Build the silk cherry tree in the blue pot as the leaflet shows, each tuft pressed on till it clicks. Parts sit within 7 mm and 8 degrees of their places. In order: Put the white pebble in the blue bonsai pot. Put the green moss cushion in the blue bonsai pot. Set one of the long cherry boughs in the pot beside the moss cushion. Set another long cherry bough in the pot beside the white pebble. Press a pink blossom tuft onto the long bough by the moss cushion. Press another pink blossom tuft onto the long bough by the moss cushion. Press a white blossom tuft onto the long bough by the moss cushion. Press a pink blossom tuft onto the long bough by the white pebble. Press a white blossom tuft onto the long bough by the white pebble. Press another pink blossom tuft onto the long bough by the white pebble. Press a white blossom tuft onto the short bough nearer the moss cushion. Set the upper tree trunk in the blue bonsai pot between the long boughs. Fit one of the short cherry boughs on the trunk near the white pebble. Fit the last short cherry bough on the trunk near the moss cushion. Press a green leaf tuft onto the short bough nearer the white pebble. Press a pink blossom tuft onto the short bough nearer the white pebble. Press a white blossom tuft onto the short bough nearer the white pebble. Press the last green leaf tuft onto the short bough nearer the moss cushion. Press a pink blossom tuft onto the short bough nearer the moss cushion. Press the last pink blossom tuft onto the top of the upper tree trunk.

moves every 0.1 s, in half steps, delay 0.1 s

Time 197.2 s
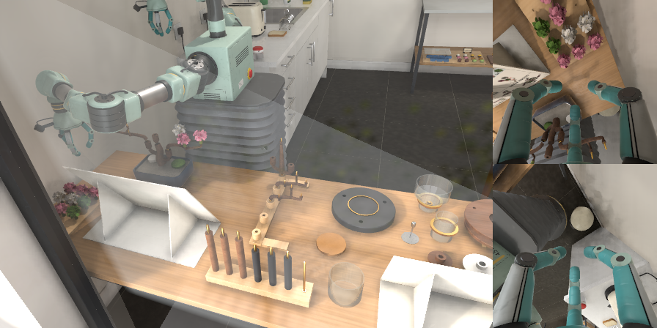C535 R398603663500600500491500600033t500476646i521512646m479512646e447555713 L340660514500600500407500537046t500531646i527485646m474485646e396608473

L442536399497542500500i501500500
L442540394497546500500t500499500
L442544394496548498500
L442550399496548501500
L444554405496546501500
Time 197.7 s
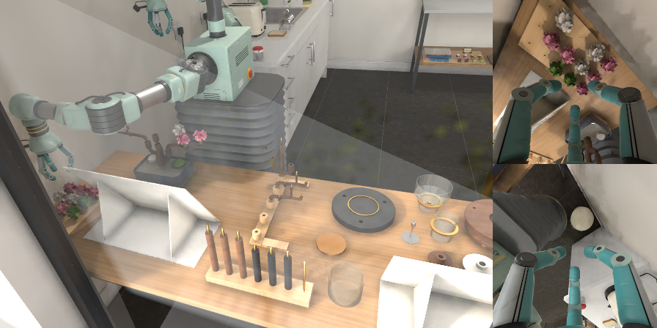C535 R398603663500600500491500600033t500476646i521512646m479512646e447555713 L327669491502600499424503565047t500531647i528484646m473485647e394610474

L455558419496540501500
L465556437496532501500
L478550459498524501500
L486538478498516501500
L496524491
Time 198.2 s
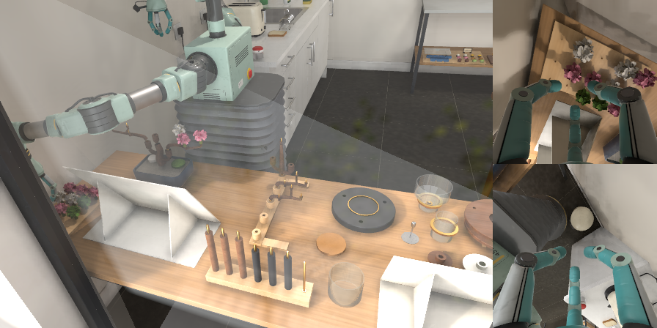C535 R398603663500600500491500600033t500476646i521512646m479512646e447555713 L317682474502600496446505584047t500531647i528484646m473485647e386613480

L499512498498504501500
hold
hold
hold
hold
hold
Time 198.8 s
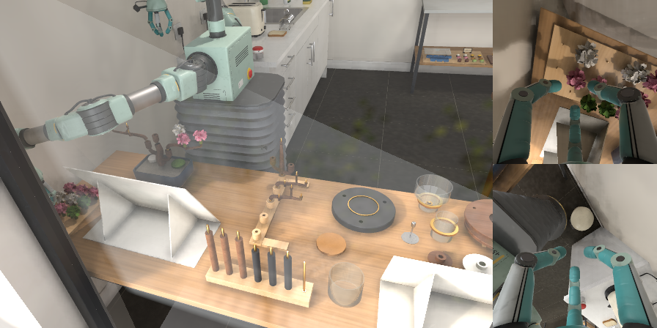C535 R398603663500600500492500600033t500476646i521512646m479512646e447555713 L316686472502600495449505586047t500531647i528484646m473485647e385615481

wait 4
L504496502
hold
hold
hold
L502514503
L502534503
L502554503
L502560503
L504556502
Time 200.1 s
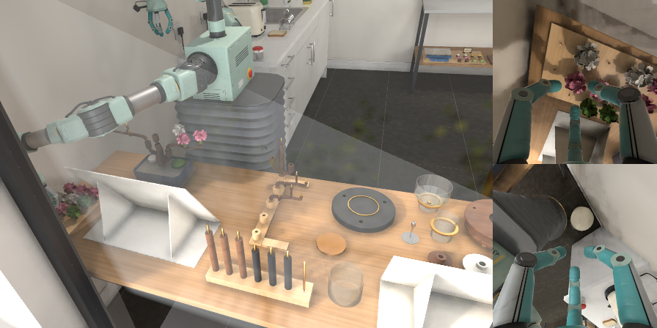C535 R398603663500600500491500600033t500476646i521512646m479512646e447555713 L316692473502600495449505586047t500531647i528484646m473485647e384617482

L504544502
L504524502
hold
L503498500
hold
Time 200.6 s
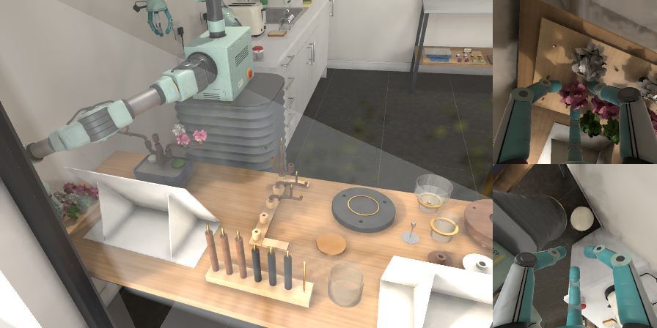C535 R398603663500600500491500600033t500476646i521512646m479512646e447555713 L316701473502600495449505586047t500531647i528484646m473485647e382621483

hold
Lt500496500i497502500m505502499
Lt500495500i496502500m505503500
Lt500495500i496502500m505503500
Lt500495500i496502500m504503500
Lt500499500i496502500m501500500
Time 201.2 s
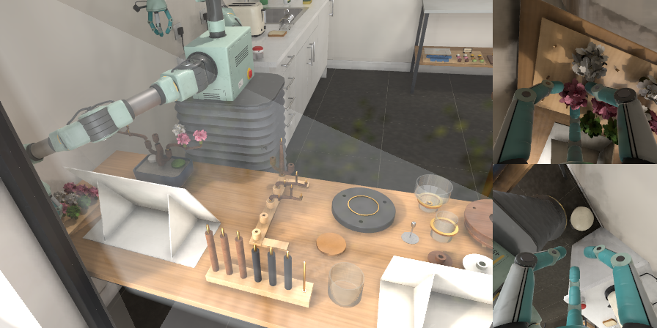C535 R398603663500600500492500600033t500476646i521512646m479512646e447555713 L316701473502600495449505586038t500526647i524486646m477487647e382621483

Lt500498500i499501500m503502499
Lt500495498i495503498m507504497
Lt500495498i496503498
Lm506503498
hold
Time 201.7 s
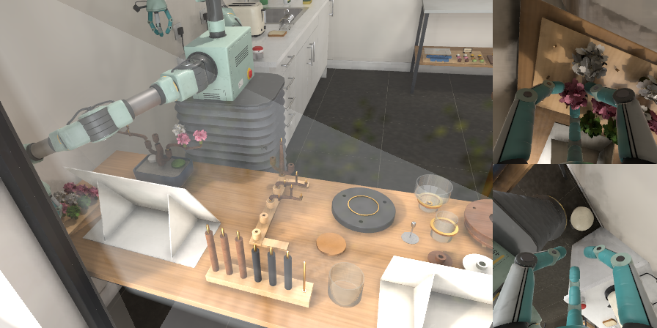C535 R398603663500600500491500600033t500476646i521512646m479512646e447555713 L316701473502600495449505586036t500526647i523487647m478487647e382621483

L504494502t500495498i494503497m507504497
L504482502t500491496i489506495m511508495
L502468503t500488495i485508493m515510493
L505452507t500488495
L508442514m515509493
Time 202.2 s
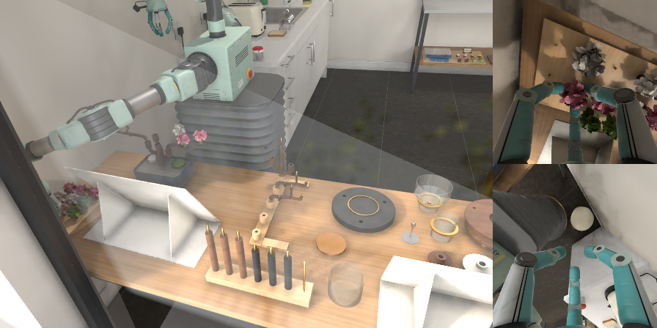C535 R398603663500600500491500600033t500476646i521512646m479512646e447555713 L316697473502600495449505586034t500525646i522487646m479488646e383619482

Re496500498 L520428532e520462480
L529416551i486509494
L540410570
L545410581t500486495i484510493m517510492
L550412590t500485494i482511492m520511490
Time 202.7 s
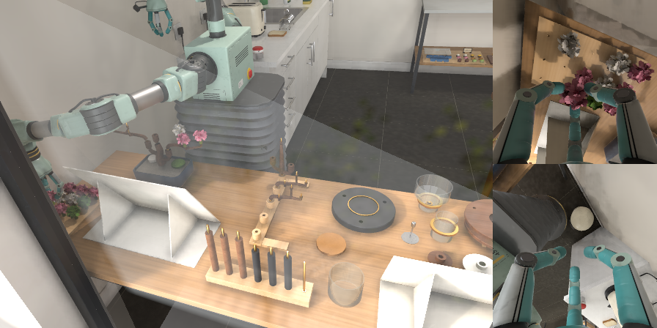C535 R398603663500600500492500600033t500476646i521512646m479512646e447555713 L322679484501600495449505586034t500525646i522487646m479488646e391612476

L552414593t500483493i480512490m521512489
L551418596
L553420598m521513489
L554424599500502497500
L555426601
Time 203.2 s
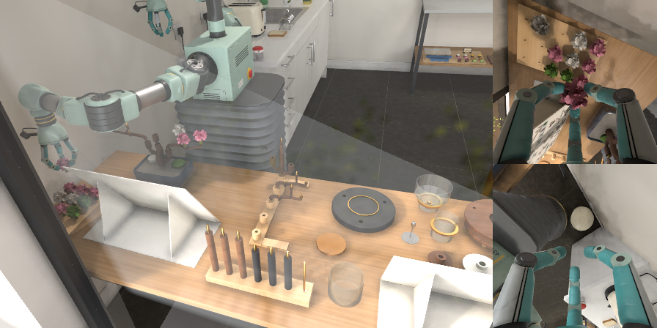C535 R398603663500600500492500600033t500476646i521512646m479512646e447555713 L332663504501600495449505586033t500524646i522487646m479488646e394608474

L555428601
L556430602
L557432604
L557436604
L558440606e459456546
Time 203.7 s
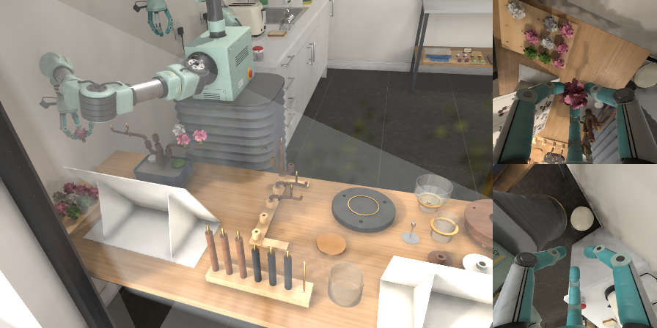C535 R398603663500600500491500600033t500476646i521512646m479512646e447555713 L344648527501600495450505586033t500524646i522487646m480488646e390602478

L557448604
L553460598
L546474585500500497500
L535492563
L525504541t500485493i482511491m518511490
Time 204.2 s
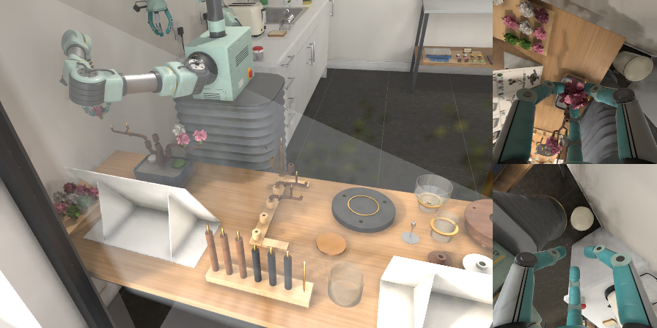C535 R398603663500600500491500600033t500476646i521512646m479512646e447555713 L355639549502600494450506586033t500524646i522487646m480488646e382594488

L515510521t500488495i486509494m514509493
L509510509
hold
hold
hold
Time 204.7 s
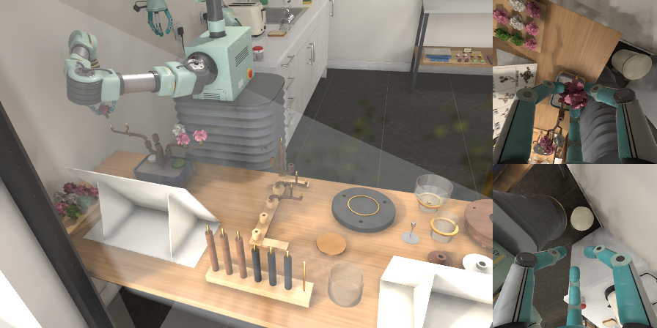C535 R398603663500600500491500600033t500476646i521512646m479512646e447555713 L357641553503600495450506586034t500525646i523487646m480488646e379594491

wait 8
L500498500
hold
hold
L503498500
hold
hold
L506510501498500504500
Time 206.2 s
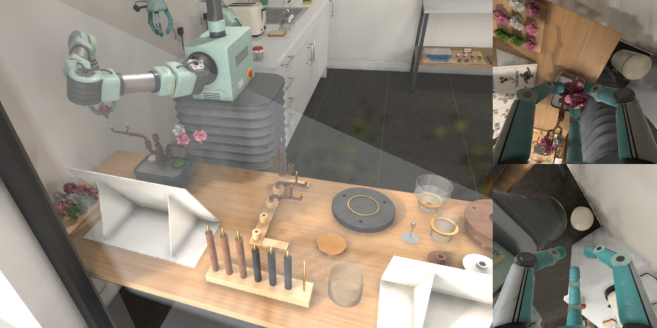C535 R398603663500600500491500600033t500476646i521512646m479512646e447555713 L357641553503600495450506586034t500525646i523487646m480488646e379594491

L507524503496500505500
L507532503495500503500i486510493m513510493
L504530502497500502500
L504524502
L504522502
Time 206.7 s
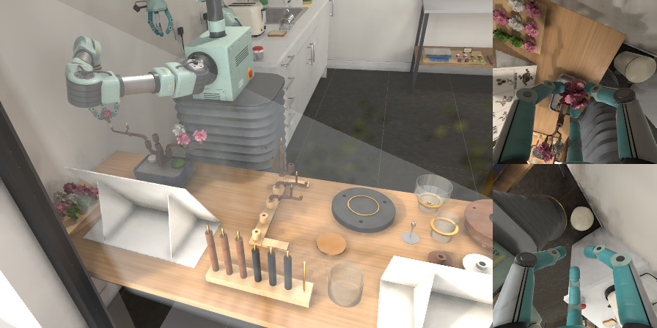C535 R398603663500600500491500600033t500476646i521512646m479512646e447555713 L357647553501600492450507586034t500525646i523487646m479488646e378596491

L503518500
L503514500
L503508500
hold
hold
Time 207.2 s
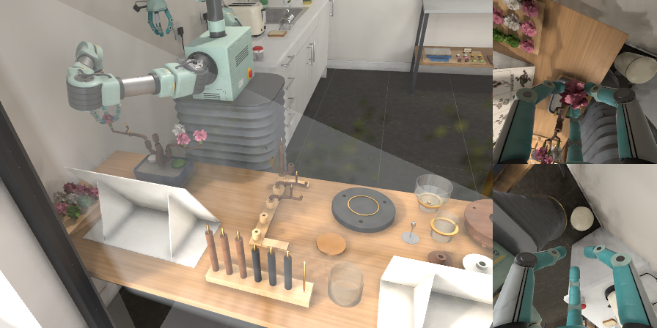C535 R398603663500600500491500600033t500476646i521512646m479512646e447555713 L358651553501600492450507586034t500525646i523487646m479488646e378599491

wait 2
L503504500
L503510500
L503514500
L503514500
hold
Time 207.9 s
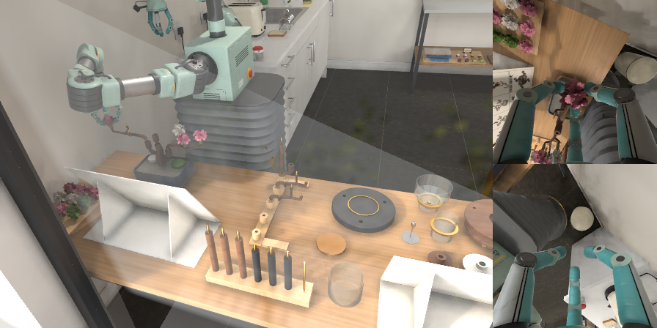C535 R398603663500600500491500600033t500476646i521512646m479512646e447555713 L358653553500600492450507586034t500525646i523488646m479489646e377600490

Lt500485494i484511492m515510493
Lt500484493i482512491m517511492
Lt500482492i480513489m519512490
hold
Lt500487495i485510493m514509494
Lt500496498i495504498m505503498
L503502500t500501500i501500500m499500500
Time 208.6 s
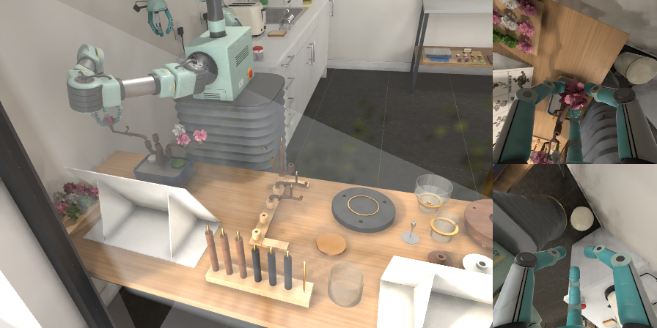C535 R398603664500600500492500600033t500476646i521512646m479512646e447555713 L358653553500600493450507586033t500525646i523487646m480488646e377600490

Lt500502500i502499500m498499500
L503496500t500503500i502498500m497498500
L504494499t500504500i503498500m496498500
L503488500t500505500i505497500m494497500
L503476500i503498500
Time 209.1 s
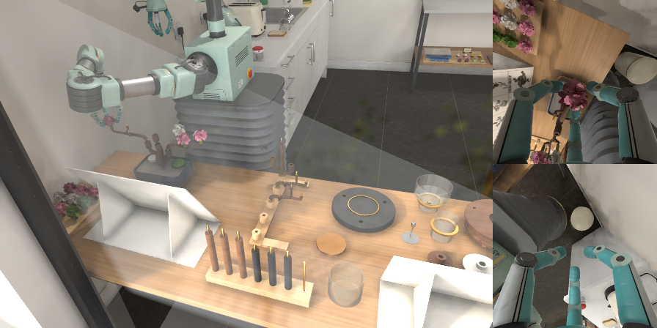C535 R398603663500600500491500600033t500476646i521512646m479512646e447555713 L358653553501600492450507586042t500529646i526485646m476486646e377600490

L502462503m497498501
L501452502500498500500i500500501m498499501
L495454496
L483468476501496502500
L467484454501494502500
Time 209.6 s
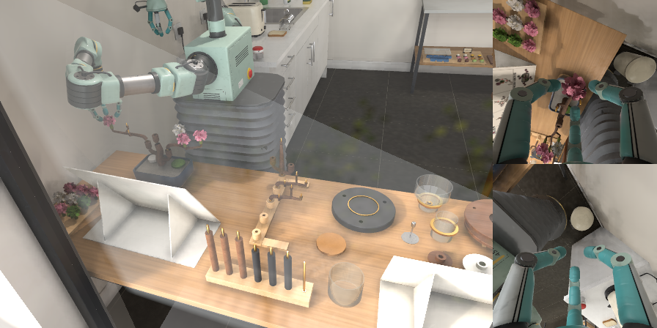C535 R398603663500600500491500600033t500476646i521512646m479512646e447555713 L357645553500600493449507586050t500533646i529484647m471484647e379596490

L450504427501488502500
L439518411501486502500
L431528400502482503500
L427534398501482504500
L427538398501480504500
